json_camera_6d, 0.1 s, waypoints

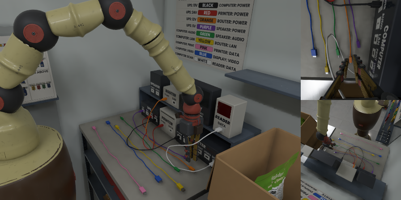R 172 242 949, 4 94 34, 80 -23 55, 17. Base. Camera 660, 0 -92 -40
{"arm": {"position": [0.172, 0.242, 0.949], "rotation": [-0.596, -0.255, 0.762, 0.802, -0.232, 0.550], "gripper": 0.017}, "base": [0.000, 0.000, 0.000]}

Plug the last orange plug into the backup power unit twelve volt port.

{"arm": {"position": [0.175, 0.246, 0.948], "rotation": [-0.597, -0.251, 0.762, 0.802, -0.230, 0.552], "gripper": 0.017}, "base": [0.000, 0.000, 0.000]}
